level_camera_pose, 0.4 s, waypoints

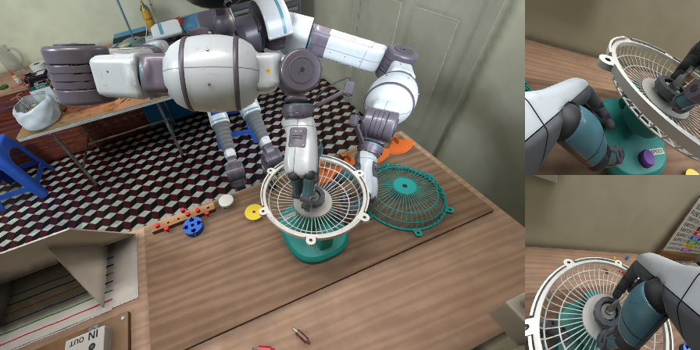R 48 473 374, 12 99 -4, -30 -1 -95, 41, tips 21 16 153, 21 99 154, 8 55 90. L 108 596 416, -78 60 -18, -33 -15 93, 18, tips 21 -31 153, 23 -85 154, 9 -54 93. Base. Camera 1454, -10 73 67, 99 13 0
R512618344512599496470499405041t500500500i500500500m500500500 L527649354422560482467485593018t500500500i500500500m500500500 B500500500

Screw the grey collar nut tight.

R512619343500600501550500413040m500499503 L528652354422561483466483592027i493483501
